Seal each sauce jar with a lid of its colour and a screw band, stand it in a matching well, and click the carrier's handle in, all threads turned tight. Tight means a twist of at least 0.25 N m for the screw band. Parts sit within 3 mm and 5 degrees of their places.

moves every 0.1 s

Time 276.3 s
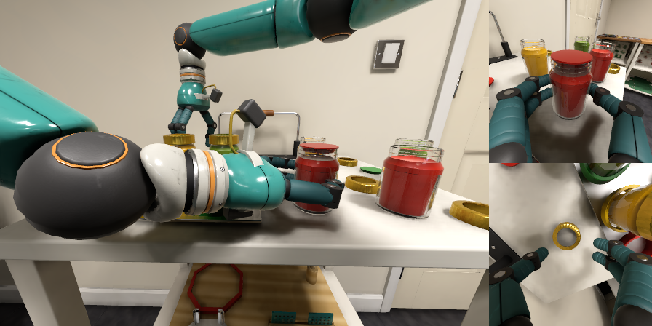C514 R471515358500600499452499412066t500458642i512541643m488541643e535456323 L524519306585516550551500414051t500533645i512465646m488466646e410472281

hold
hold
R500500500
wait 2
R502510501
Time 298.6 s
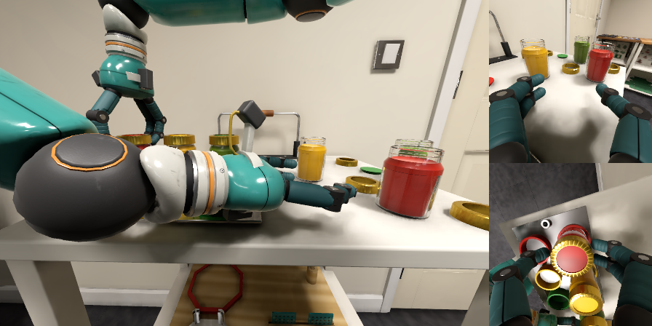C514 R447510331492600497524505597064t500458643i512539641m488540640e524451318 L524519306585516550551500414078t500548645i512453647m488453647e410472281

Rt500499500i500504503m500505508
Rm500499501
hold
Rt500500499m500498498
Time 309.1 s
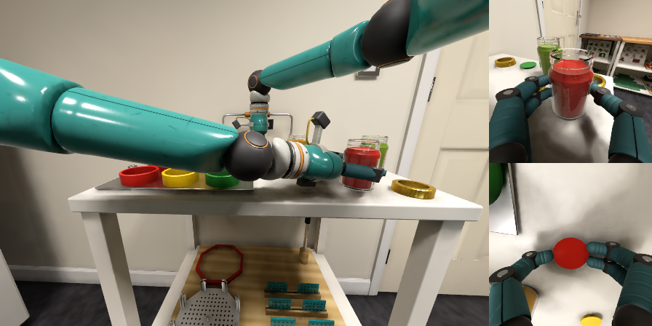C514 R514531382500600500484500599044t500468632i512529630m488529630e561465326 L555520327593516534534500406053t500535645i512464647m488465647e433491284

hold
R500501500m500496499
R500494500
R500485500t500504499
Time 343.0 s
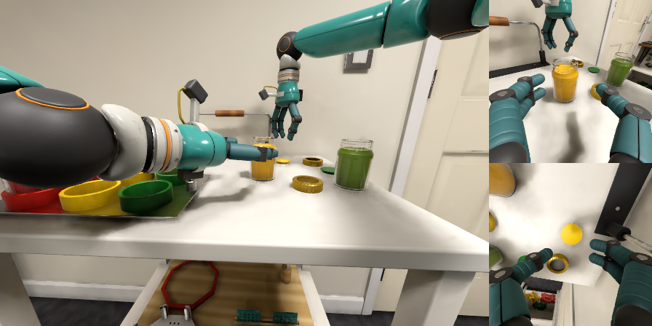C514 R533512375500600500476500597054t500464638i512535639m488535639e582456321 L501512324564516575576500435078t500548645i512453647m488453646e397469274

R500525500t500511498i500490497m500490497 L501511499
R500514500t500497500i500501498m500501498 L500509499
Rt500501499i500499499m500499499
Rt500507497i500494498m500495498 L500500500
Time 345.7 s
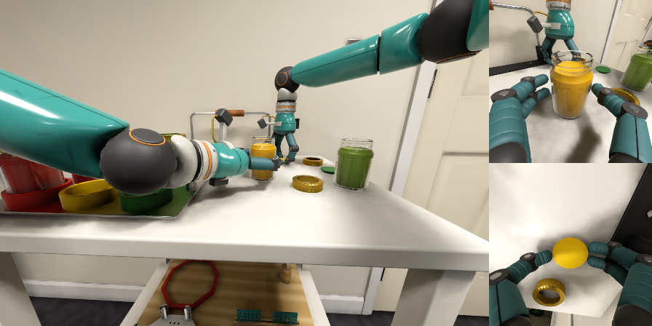C514 R532530376500600500475500597047t500467631i512531631m488531631e581464322 L508519338564516575576500435060t500539645i512461646m488462646e406476279

R500500500i500495500m500496500 Lt500499500i500502500m500502500
Rt500501500i500495500m500495500 Lt500496499i500502500m500502500
Rt500502500i500495500m500495500 Lt500493498i500504499m500505499
Rt500499502i500499500m500499500
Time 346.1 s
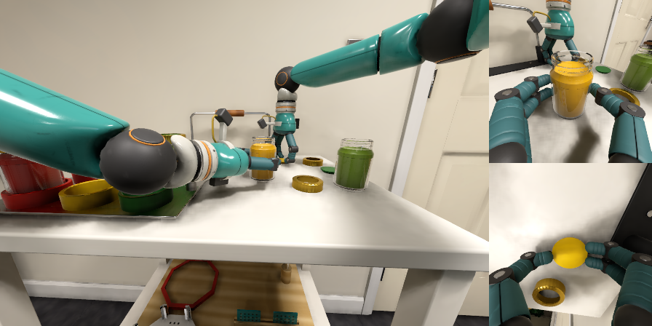C514 R532530376500600500475500597043t500467630i512527631m488527631e581464322 L508519338564516575576500435055t500536645i512464646m488464646e406476279

Rt500501500i500499499m500499499 Lt500491499i500507499m500508499
Rt500503500i500498499m500499499
hold
R500502500t500504499m500498500 Lt500491499
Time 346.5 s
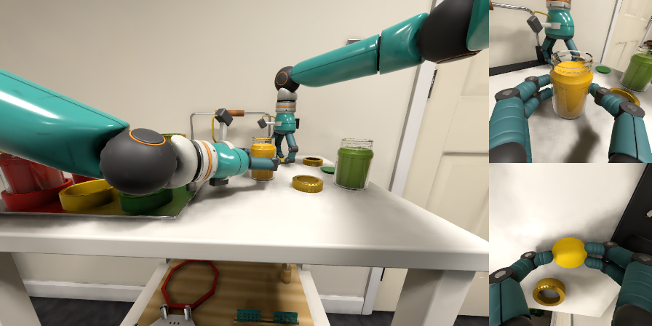C514 R532530376500600500475500597042t500468630i512526630m488527630e581464322 L508519338564516575576500435054t500536645i512465646m488465646e406476279

R500503500
hold
R500504500
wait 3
R500496500
R500488500500499500500
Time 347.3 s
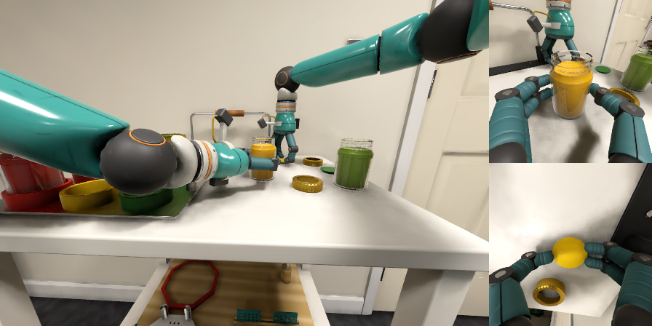C514 R532529376500600500475500597041t500469630i512527630m488527630e582464322 L508519338564516575576500435054t500536645i512465646m488465646e406476279

R498478498500496500500t500504499i500496500m500496500
R496472494500491500500
R490470485500480499500
R484470477500468499500e501483498
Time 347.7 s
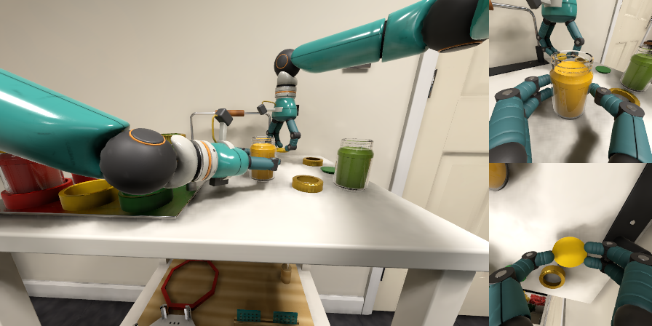C514 R530519373500600500461500592040t500469630i512526631m488526631e582460321 L508519338564516575576500435054t500536645i512465646m488465646e406476279

R478470469500457500500
R475471464500450500500
R473474462500446500500
R473478462500446500500
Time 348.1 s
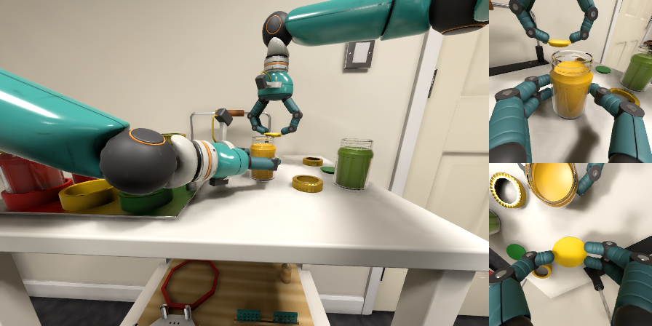C514 R520506359500600500410500544040t500469630i512526631m488526631e582454320 L508519338564516575576500435054t500536645i512465646m488465646e406476279

R473484461500446500500e492492501
R475490463499448500500e490493502
R481499473499461500500
R487507483500475500500
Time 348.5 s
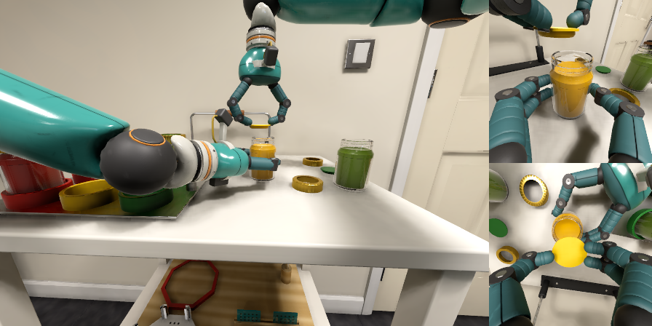C514 R509502344500600500404500474040t500469630i512526631m488526631e579452321 L508520338564516575576500435054t500536645i512465646m488465646e406476279

R494508492500488500500
hold
hold
hold
hold
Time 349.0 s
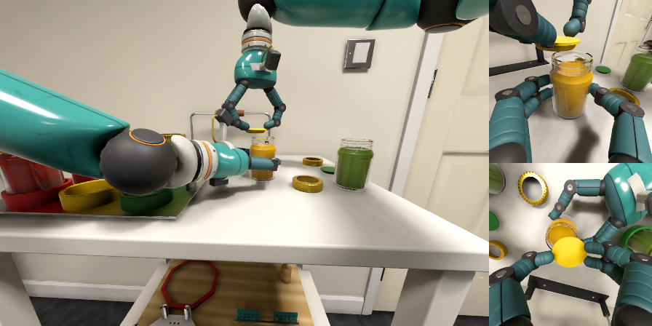C514 R507504342500600500407500463040t500469630i512526631m488526631e578453322 L508520338564516575576500435054t500536645i512465646m488465646e406476279

R506501497
R511501494
R511501495
R507502497
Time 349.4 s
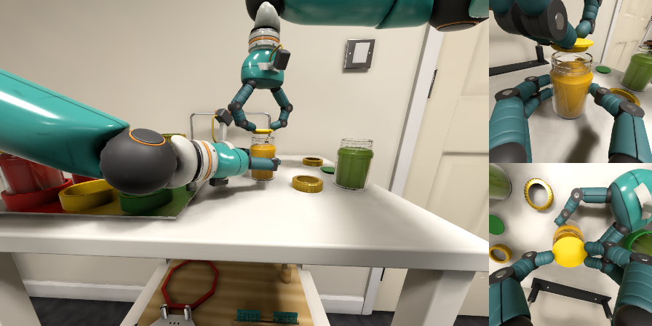C514 R511504340500600500407500464040t500469630i512526631m488526631e581453320 L508520338564516575576500435054t500536645i512465646m488465646e406476279

R503505498
R501506499
R500506500
R500506501
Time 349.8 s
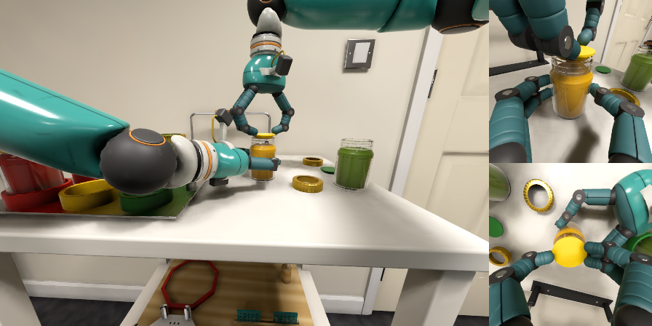C514 R512507340500600500407500464040t500469630i512526631m488526631e582454320 L508520338564516575576500435054t500536645i512465646m488465646e406476279

hold
R500501500
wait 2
Rt500503498i500497499m500497499
Rt500501500i500499500m500499500
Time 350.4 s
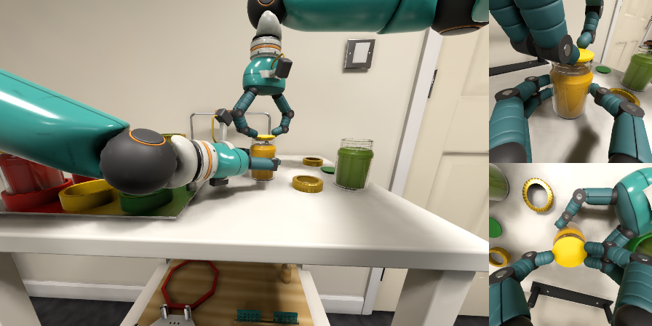C514 R512507340500600500407500464040t500469630i512526631m488526631e582455320 L508520338564516575576500435054t500536645i512465646m488465646e406476279

Rt500499500i500501500m500501500
Rt500498500i500503500m500503500
Rt500496500i500504500m500504500
Rt500495503i500506500m500506500
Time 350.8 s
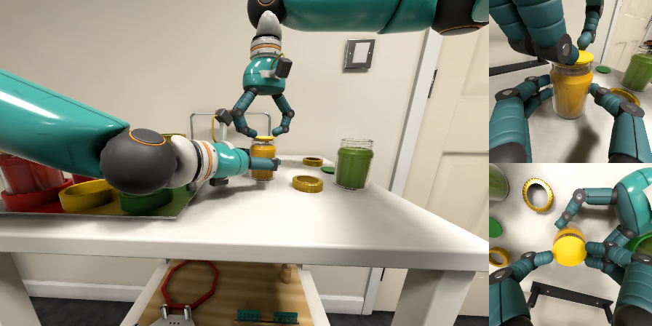C514 R512507340500600500407500464044t500467630i512528631m488528631e582455320 L508520338564516575576500435054t500536645i512465646m488465646e406476279

Rt500494506i500509506m500509506
Rt500496506
hold
hold
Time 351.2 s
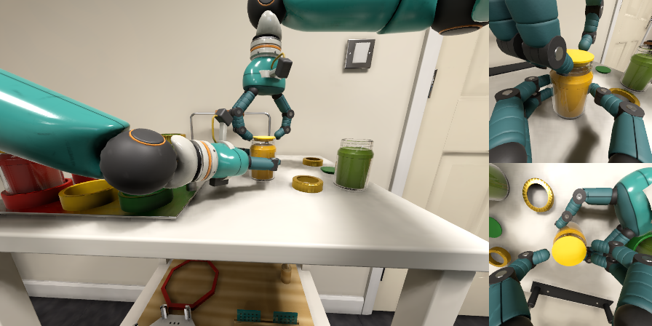C514 R512507340500600500407500464059t500461636i512537637m488537637e582455320 L508520338564516575576500435054t500536645i512465646m488465646e406476279

Rt500501500
hold
hold
hold
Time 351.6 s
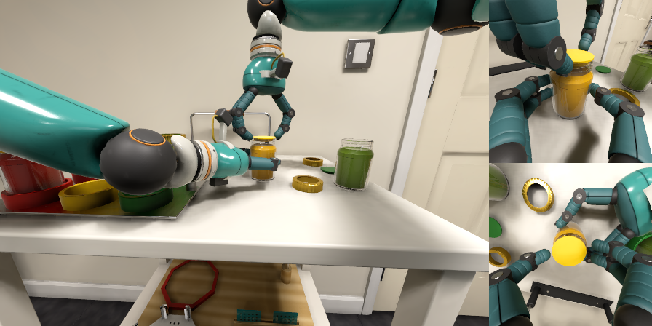C514 R512507340500600500407500464058t500462636i512537637m488537637e582455320 L508520338564516575576500435054t500536645i512465646m488465646e406476279

R501490499500499500500t500498503i500504505m500503505 Lt500487498i500510499m500510499
R503480498500498500500t500496505 Lt500473492i500521496m500521495
R508480495500493500500 Lt500458482i500532490m500533489
R516489489500487500500t500498503m500501502 Lt500456480i500535489m500536488
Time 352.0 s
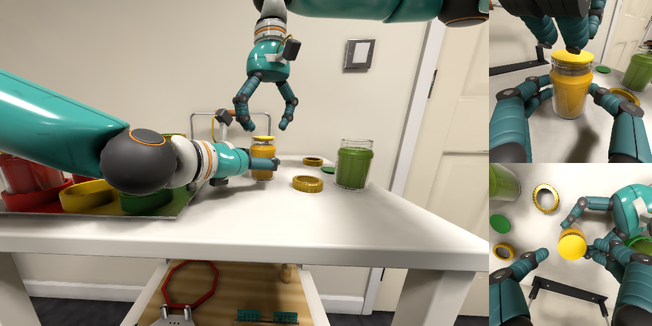C514 R514501338500600500410500457066t500459641i512541642m488541642e584452319 L508520338564516575576500435051t500534645i512466646m488466646e406476279

R527501483500478500500 Lt500455479i500536488m500537488
R535512477500472500500
R536520476500471500500e538502479
R532526479499474500500e533500479
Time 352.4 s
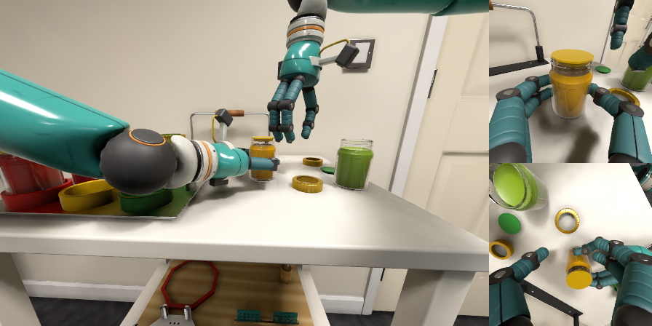C514 R528506329500600501433500425066t500458641i512541642m488541643e598453312 L508520338564516575576500435051t500534645i512466646m488466646e406476279

R522527486499482500500e523504485
R512525492500489500500e513507492
R505515496e505505497
R501505499e502501499
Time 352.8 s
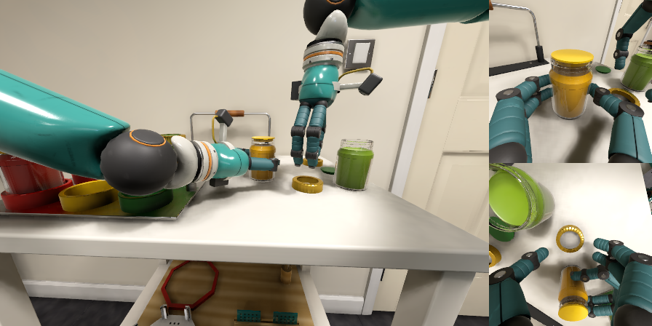C514 R533515325500600500445500417066t500458641i512541642m488541643e605454308 L508520338564516575576500435051t500534645i512466646m488466646e406476279

hold
R500500500
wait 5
L499500499
hold
hold
hold
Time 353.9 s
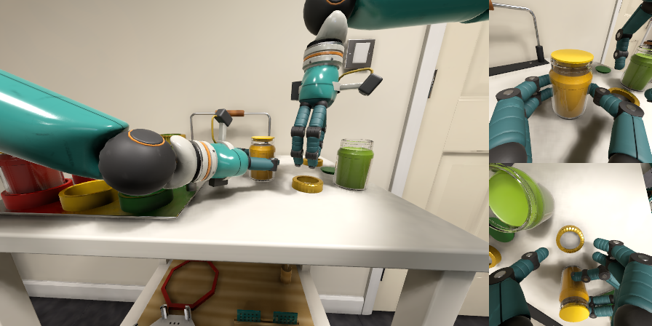C514 R533515325500600500444500417066t500458641i512541642m488541643e605454308 L508520337564516575576500435051t500534645i512466646m488466646e406476278

R499510501
R499520501
R499523500
R499519500
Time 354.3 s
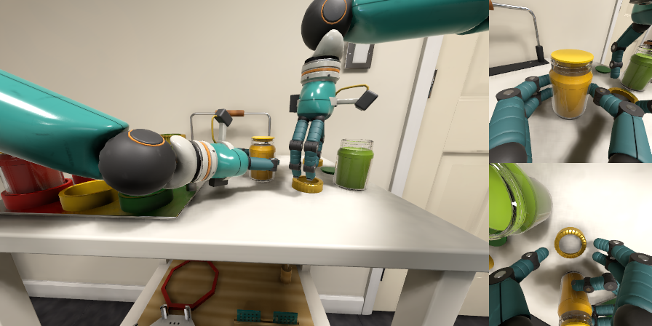C514 R533521325500600500444500417066t500458641i512541642m488541643e604457309 L508520337564516575576500435051t500534645i512466646m488466646e406476278

R499516500
R500513500
R500507500
R500502500
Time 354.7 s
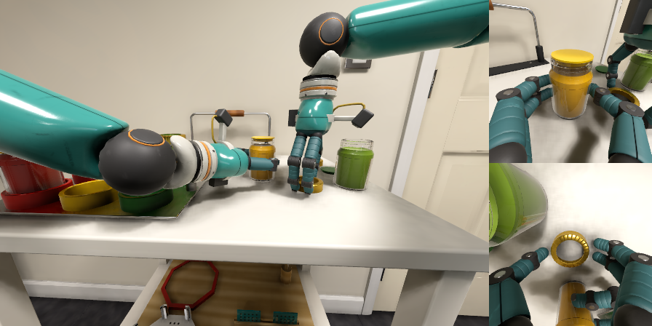C514 R533527325500600500444500417066t500458641i512541642m488541643e604459309 L508520337564516575576500435051t500534645i512466646m488466646e406476278

hold
hold
R500502500t500502498i500495495m500496495
R500504500t500506492i500494493m500495493
R500505500m500495493
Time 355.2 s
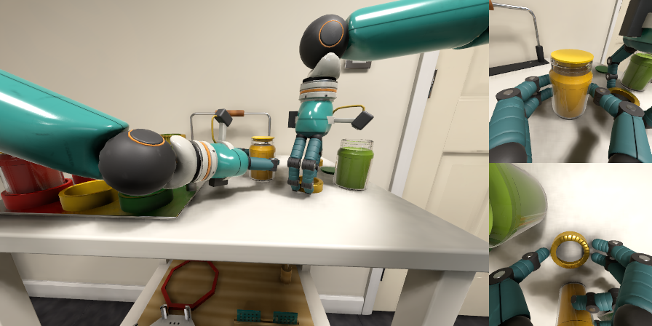C514 R533528325500600500444500417060t500460639i512537639m488538639e604460309 L508520337564516575576500435051t500534645i512466646m488466646e406476278

R500505500i500496493m500496493
R500505500i500496494m500496494
R500504500t500499503i500495496m500501500
Rt500499505i500499501m500499501
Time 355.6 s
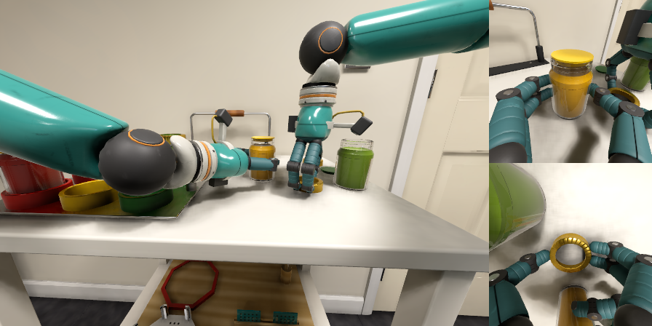C514 R533530326500600500444500417053t500463634i512533632m488534632e604461309 L508520337564516575576500435051t500534645i512466646m488466646e406476279

Rt500505504i500498502m500496501
Rt500511501i500495501m500491498 L500500500
Ri500493500
R499502499t500512497i500492495m500491495
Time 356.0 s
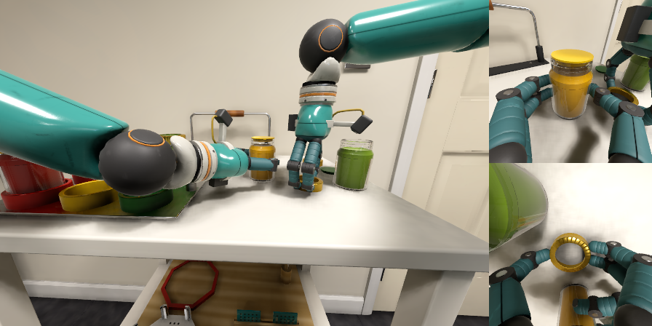C514 R533529326500600501444501417051t500464637i512532633m488533634e604460309 L508520337564516575576500435051t500534645i512466646m488466646e406476279

R499494498t500512495
R499484499i500493496
R499472500499498500500t500513494i500495498m500493497
R498465501499494500500t500512495
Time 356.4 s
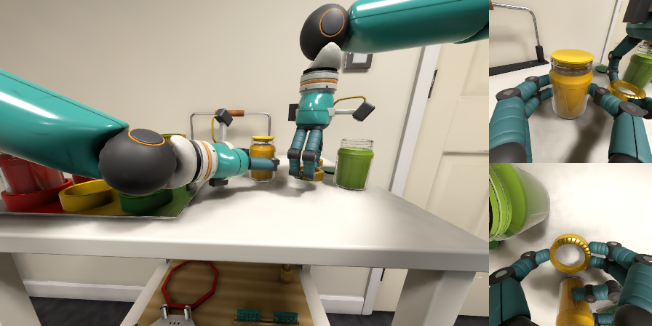C514 R533522325500600500445500416050t500465636i512531631m488532631e604458309 L508520337564516575576500435051t500534645i512466646m488466646e406476279

R494459503500487500500e495484501
R489457506500479500500e490485505
R483462508500467500500e483490510
R479470510500458500500e477495514 Lt500457480i500536487m500537487e501498501
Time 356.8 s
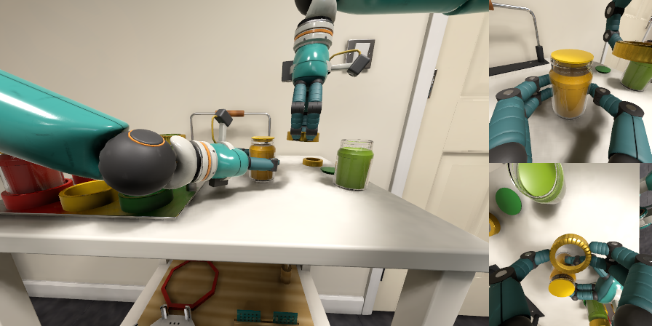C514 R528505328500600500474500403050t500465635i512532631m488533631e600452311 L508520337564516575576500435051t500534645i512466646m488466646e406476279

R477482511501454500500e475500515
R476491511501452500500e474504515
R477500511500452500500e475507514
R477505512500452500500e476508512
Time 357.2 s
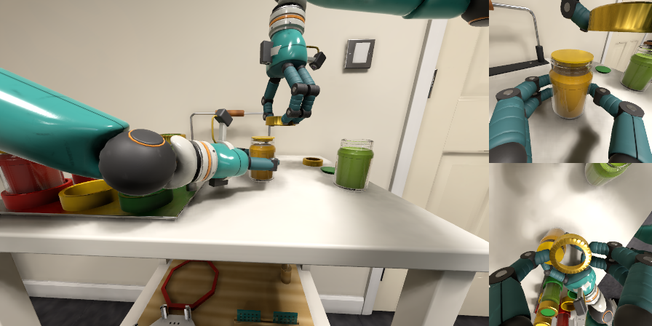C514 R518500333500600499542499409050t500465635i512532631m488533631e589454317 L508520337564516575576500435051t500534645i512466646m488466646e406476279

R477508511501454500500e479508510
R479510510501458500500
R488507506501474500500
hold
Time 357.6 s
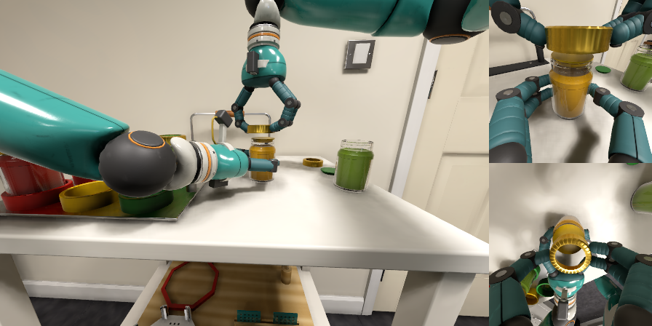C514 R510504337501600500584499446050t500465635i512532631m488533631e581457321 L508520337564516575576500435051t500534645i512466646m488466646e407476279

hold
R500499500500500501500t500512496i500494500m500492498
hold
R500500500500500500500
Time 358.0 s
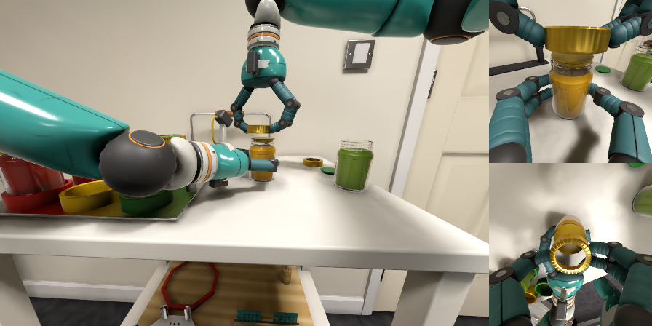C514 R510504337500600500585500447050t500465634i512532632m488533631e581457321 L508520337564516575576500435051t500534645i512466646m488466646e406476279

hold
hold
R502501504501500500500
R505502508503500499500
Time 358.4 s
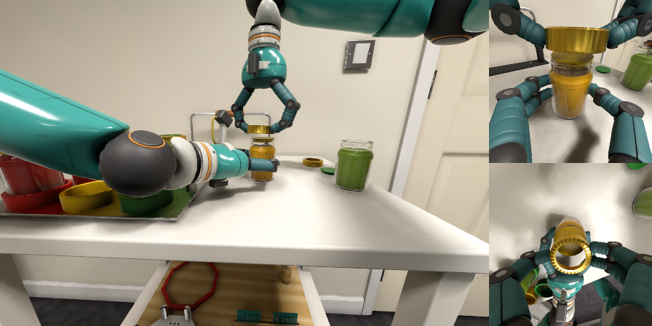C514 R511505338500600501585501447050t500465634i512532632m488533631e581458321 L508520337564516575576500435051t500534645i512466646m488466646e406476279

R505503508504500499500
R503503505503500499500
R501504502
R500505501501500500500
